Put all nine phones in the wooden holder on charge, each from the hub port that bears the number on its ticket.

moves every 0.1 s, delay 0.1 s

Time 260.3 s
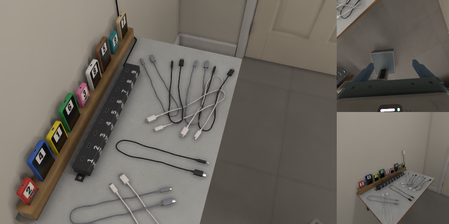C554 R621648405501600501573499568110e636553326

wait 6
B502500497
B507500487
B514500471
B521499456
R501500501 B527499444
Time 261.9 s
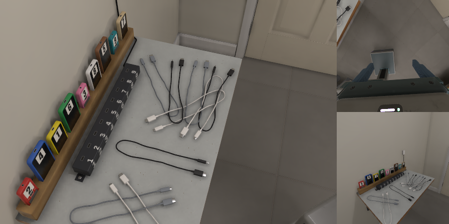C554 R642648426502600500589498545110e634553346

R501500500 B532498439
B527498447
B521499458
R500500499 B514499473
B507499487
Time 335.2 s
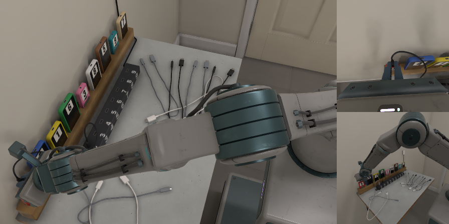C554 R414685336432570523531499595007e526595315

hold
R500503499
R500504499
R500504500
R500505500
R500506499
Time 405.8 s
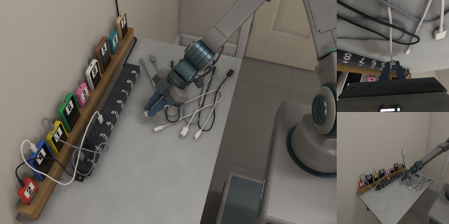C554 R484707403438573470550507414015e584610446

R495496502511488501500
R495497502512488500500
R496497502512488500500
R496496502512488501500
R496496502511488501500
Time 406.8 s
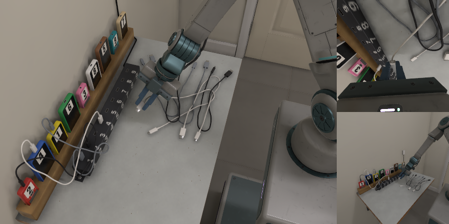C554 R479703404448583478581539455015e562584424

R495497502512488500500
R495496501511488501500
R496496502511488501500
R496496502512488501500
R495496502512488500500
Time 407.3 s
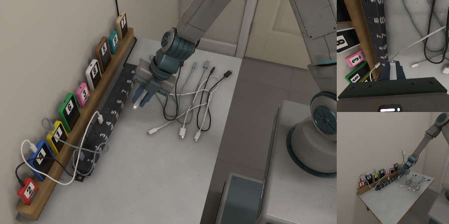C554 R477701406451586485587546484015e557579416

R495496502511488500500
R494496502511488501500
R494496502512488501500
R494496503512488501500
R494497503512488501500
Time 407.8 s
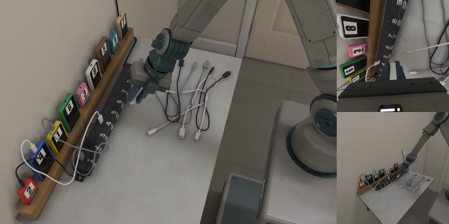C554 R474699407453588493587548515015e552575408

R495498504512488500500
R495499504512488500500
R494499503511488501500
R494499504511488501500
R494499505512488501500
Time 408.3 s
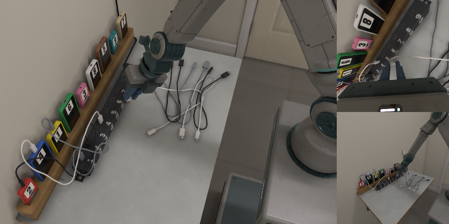C554 R471698409452588502579542544015e549574403

R493499504512488501500
R493500505512488500500
R493500505512488500500
R493499505511488501500
R493499505511488501500
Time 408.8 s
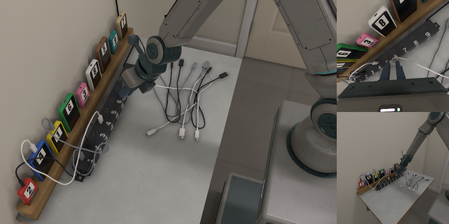C554 R467697412450586510566530569015e545574399

R493499505511488501500
R493500504512488501500
R493499504512488501500
R493499504512488501500
R493500505511489500500
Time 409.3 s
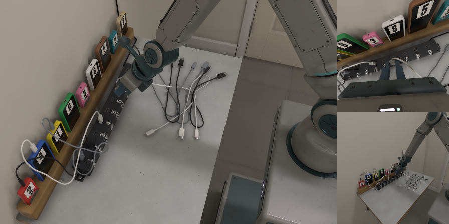C554 R463697414446582516547514587015e543575398

R493503505510489500500
R491508505508492501500
R490513505505495501500
R492514503
R494510501501499500500
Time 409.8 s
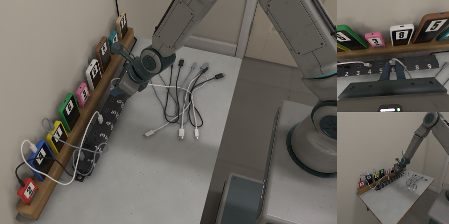C554 R459700417442579520531499595015e538579398

R497505500
hold
hold
hold
hold
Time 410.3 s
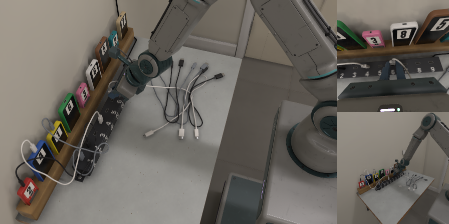C554 R457703417442579520530498595015e536581399

hold
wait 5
R500501499
R500503498
R500504499
R499503500
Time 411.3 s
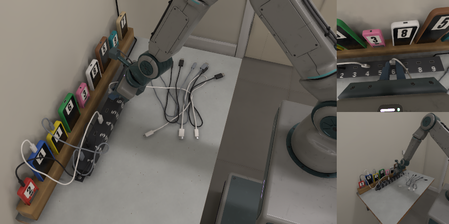C554 R457704417442579520530498595015e536582399

R499502500
R500502500
R500503500
R500503500
R500503499
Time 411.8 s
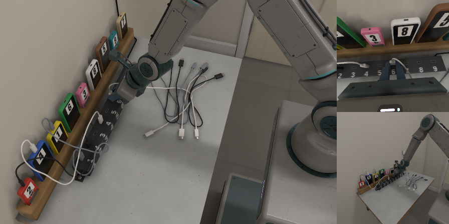C554 R457705417442579520530498595015e535583400

R499503499
hold
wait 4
R500502500
R500503500
R500505500
